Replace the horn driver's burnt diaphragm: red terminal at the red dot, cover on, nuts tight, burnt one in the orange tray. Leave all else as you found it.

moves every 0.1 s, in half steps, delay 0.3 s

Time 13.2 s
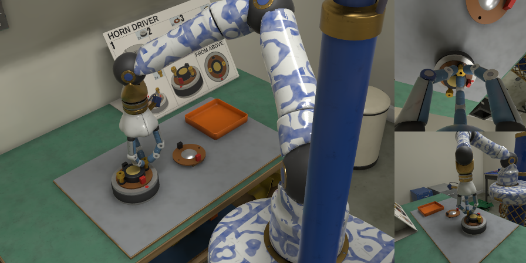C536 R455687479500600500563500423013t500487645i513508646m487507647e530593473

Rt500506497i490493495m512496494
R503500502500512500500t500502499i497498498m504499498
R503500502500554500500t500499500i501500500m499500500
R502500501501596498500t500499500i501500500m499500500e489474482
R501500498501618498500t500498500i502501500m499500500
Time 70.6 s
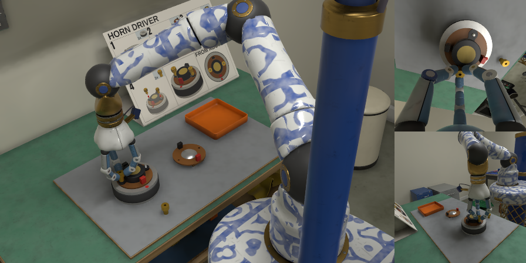C536 R442687468500600500560500420012t500487646i511506646m485506647e519597473

hold
R501498498500502500500t500508496i492495495m511495494
R501498498500512500500t500503499i497498499m504498499
R501500498500552500500t500499500i500501500m499500500
R500500500500594500500t500499500i501501500m499500500
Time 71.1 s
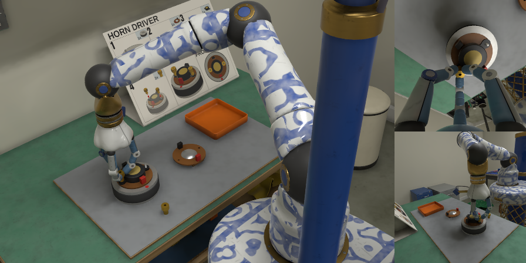C536 R442687468500600500582500443012t500487646i511506646m485507646e519600475

R500500500500616500500t500499500i501501500m498501500e490472480
R500500500500620500500t500498500i501501500m498501500
R500500500500620500500t500496499i503502499m497502499
R498498499500620500500e486470475
R500498500500620500500t500498500i502502500m499500500
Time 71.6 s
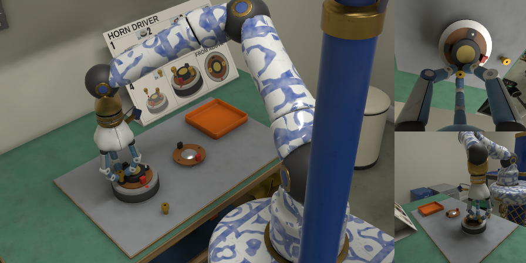C536 R442687468500600500537500407017t500485647i514506646m483508647e518595472

R500500500500620500500m501499500
R500498500500620500500t500499500m501500500e485476474
R500498500500620500500t500499500i501501500
R500500500500620500500m501501500
R500500500500620500500t500499500
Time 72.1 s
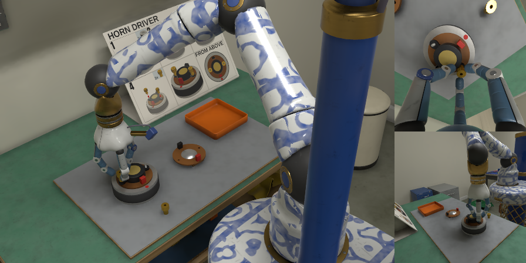C536 R442687467500600500433500426023t500481647i517509646m481509646e514587465

R500498500500620500500e484480471
R502498501500620500500
R500500500500620500500
R500500497500618500500
R500498500500620500500e484486471
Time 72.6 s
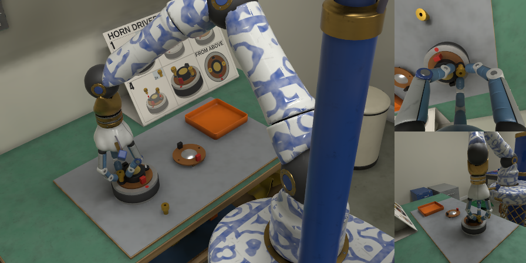C536 R442687467500600500404500527025t500480646i517510646m482510646e510581457

R502498501500620500500
R500498500500620500500
R501500498500612500500
R500500500500570500500
R500500500500526500500
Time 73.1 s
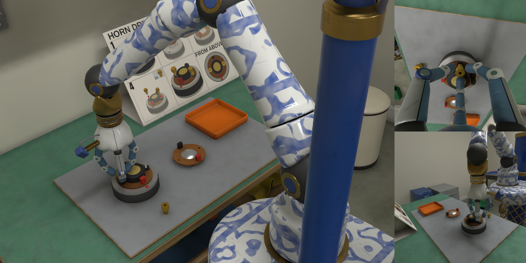C536 R442687468500600500481500598025t500479646i518510646m482510646e505576448

hold
hold
R500498500500496500500t500502500i499500500m502499500
Rt500505500i497499500m504498500
R500500500500496500500
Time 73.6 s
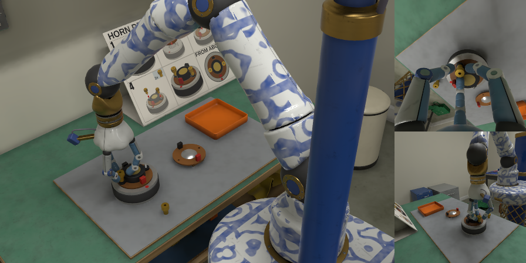C536 R442687468500600499534501594025t500479646i518510646m482510646e503575444

Rt500505500i497498500m504498500
R500500500500496500500t500499500i497498500m504498500
R500500500500488500500t500499500i497498501m504498500
R500500500500450500500i497498501m499500500e510506517
R500500500500408500500t500504499i497498499m504498498
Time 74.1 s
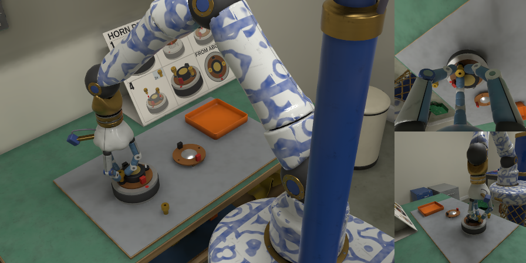C536 R442687467500600499531501595017t500484647i515509646m486508646e503575444

R502500501500386500500t500509497i492495495m509495495
R502500501500380500500t500512494i487492491m514492492e518514533
R500500500500380500500
R500498500500380500500t500510495m513494493
R500498500500380500500m513495493e519520534
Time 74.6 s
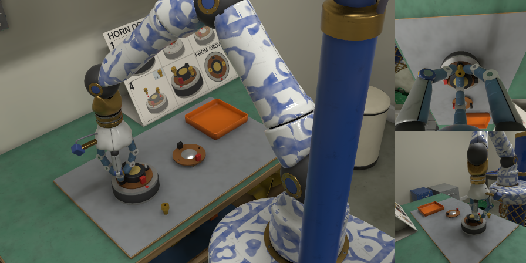C536 R442687467500600500474500597014t500484647i513508647m487507646e505576449

R500498500500382500500
R502498501498382499500i489491493m514496493
R502498501498380499500
R502498501500380500500e519526534
R501498498500382500500
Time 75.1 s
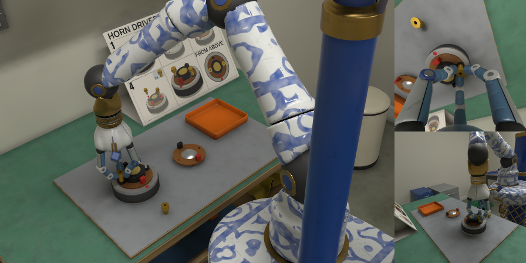C536 R442687467500600500402500521013t500486646i512509646m488506646e510581457

R501498498500382500500
R503498500498380499500
R503498500498380499500i487490492e516532529
R503498500500380500500
R504498501500382500500
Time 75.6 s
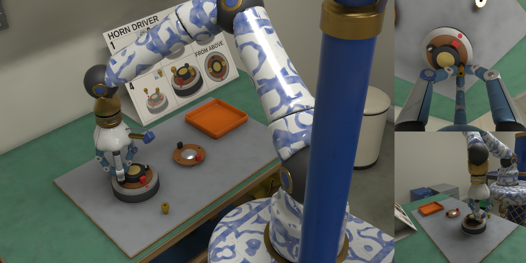C536 R442687467500600501437500422013t500486646i513509646m488507646e514588465

R504500501500382500500e512532524
R502500501500380500500
R502500501500388500500
R502496501500430500500
R502494501501474498500m514496493
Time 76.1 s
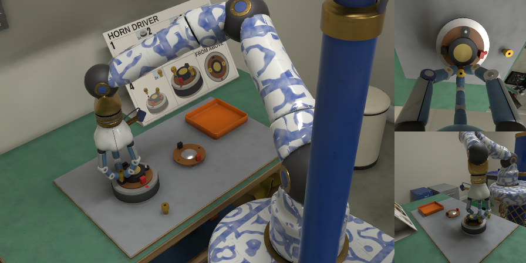C536 R442687467500600500541500409013t500486646i513509646m488507646e518596472

R502494501
Ri488491492
hold
hold
R501488498t500506497i489494494m509496496
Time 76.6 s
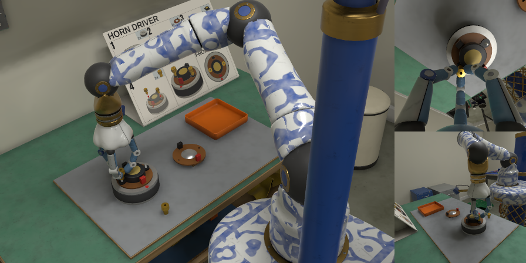C536 R442686467500600500582500443013t500486646i514508647m489508646e519599474

R501476496500502500500t500505498i491495495m507497497e506494499
R497478478500506500500t500504498i492496496m506498498
R494488458500510500500t500503499i493496497m505498498
R487502436500516500500i494497497m504498498
R485516427500522500500t500502500i495498498m503498499
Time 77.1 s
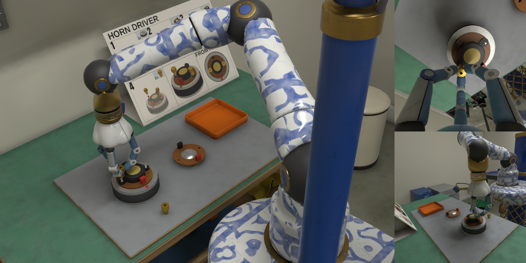C536 R442683467500600500582501442013t500486646i515508647m490508646e520598474

R487538431498526499500t500502499i496498498m502499499
R490554443498526499500
R493560462499522502500i495498498
R495556479499516502500m504499498e478524503
R499544492500510500500e485524507
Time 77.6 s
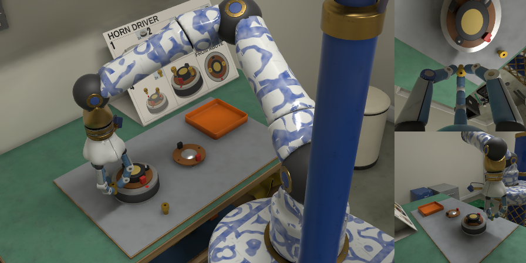C536 R439686452500600501571500430015t500485647i515509647m488508646e513595470

R501530498
R500518500
R500510500
hold
hold
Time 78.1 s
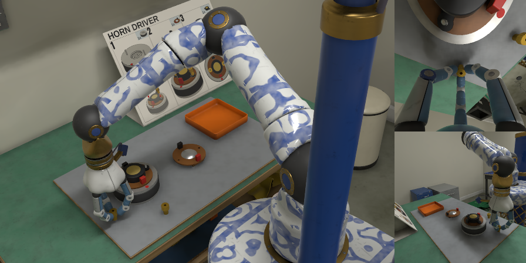C536 R438699446501600500561500421015t500485646i514509647m488508646e506601470

R500500500500502500500t500501499i497498498m502499499
Rt500501500i499499500m501500500
R500500500500502500500t500499500i501500500m499500500
R500498500499502502500t500499500i501501500m499501500
R500488500t500498500i502501500m498501500
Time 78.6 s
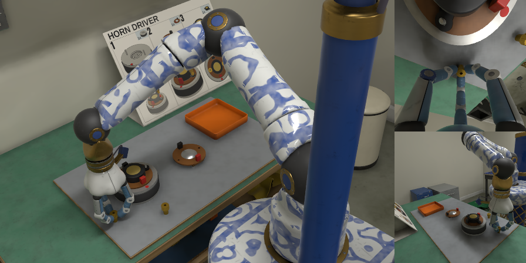C536 R438701446500600500561500421015t500485646i514509647m488508646e506601470

R502476501500498500500t500497500i502502500m498502500
R502464501501508498500t500494500i505503500m494503500
R502458504500526500500t500489500i509505500m489505500
R506452512500562500500t500485500i513506499m485507500
R511452523500596500500t500482500i515508499m484508500e523454479
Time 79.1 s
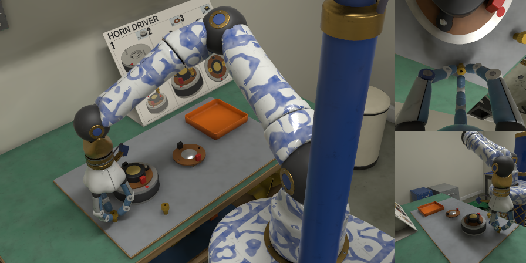C536 R438698446500600500561500420020t500483646i517511647m486509646e507600470

R515456531500614500500t500482500i516509500m483509500e524454478
R519466539500618500500t500486500i512507500m487508500e524456478
R523476547500618500500e521462478
R524484552500616500500m496502500e520468480
R525490553500616500500e514472481
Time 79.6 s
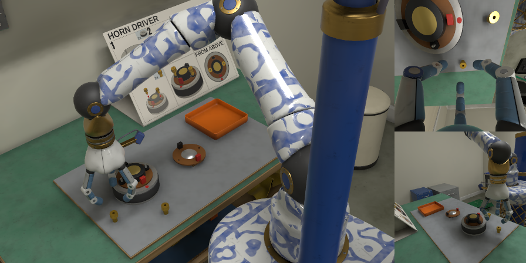C536 R440686451500600500500500400061t500461646i534520646m468519646e512589465

R524494552498616499500e510474480
R525498551498616499500e506480482
R523500549501606498500e505486486
R520504540501576498500
R513508527500540500500
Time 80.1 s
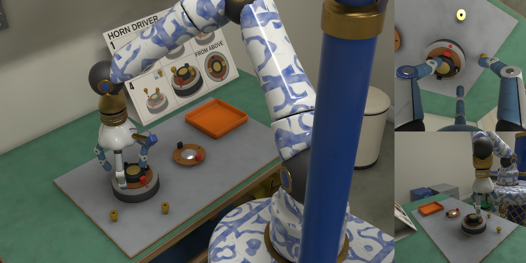C536 R446682464500600500412500453078t500453646i541524646m460523646e517580460

R507510515500516500500
R502508507
R500504503
hold
hold
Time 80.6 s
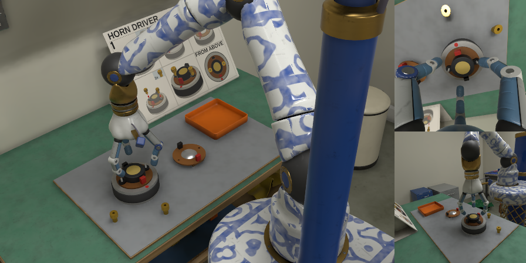C536 R451684473500600499401500511078t500453646i541524646m459523646e518578458

hold
R500506497t500505500i496497500m504498500
R500514497
R498522499t500505500i496497500m504498500
R500526500502500501500t500505500i496498500m504498500
R500522500t500505500i496498500m504498500
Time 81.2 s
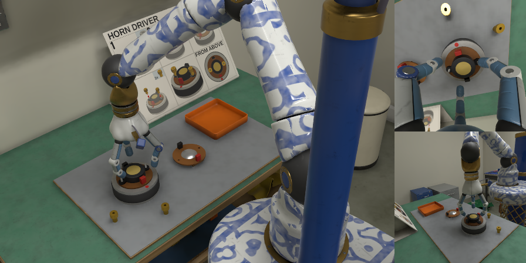C536 R451685473500600500401500511074t500455646i539523646m461522646e518579459

R500516500t500504500i496498500m504498500
Rt500504500i496498500m504498500
R500504500t500504500i496498500m504497500
Rt500504500i500500501m501499500
Rt500504500i501500500m499500500
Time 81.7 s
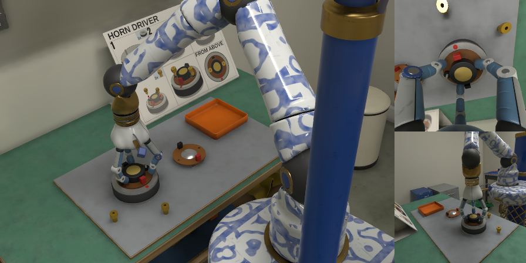C536 R450691473500600500401500510061t500463646i534519646m466520646e516581460

Rt500504500
Rt500504500m500501500
Rt500504500
Rt500504500
R500498500t500500501i499500500m501499500
R500488500t500502499i494497499m505497499
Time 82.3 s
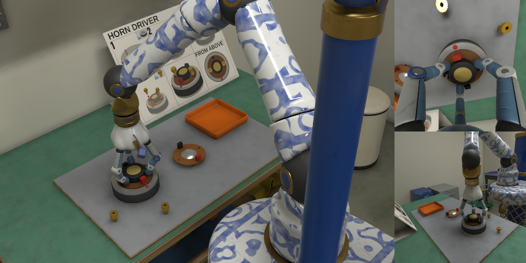C536 R450691473500600500401500510055t500470646i534519647m467519647e516581460

R500478500t500506498i489494498m510494498
R501474498t500508497i488493497m512493497
R503474500
R520478500
R540482500i489495497m511495497
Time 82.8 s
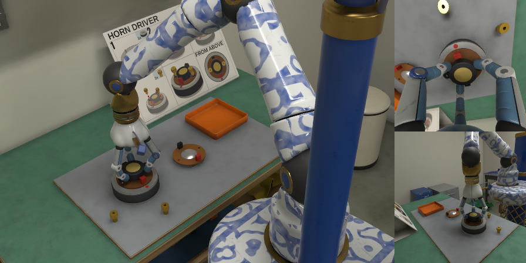C536 R450688473500600500401500510052t500472646i532518647m468518647e516580459

R564490497
R582498496
R595508496e559472484
R600518496e556478484
R591534498
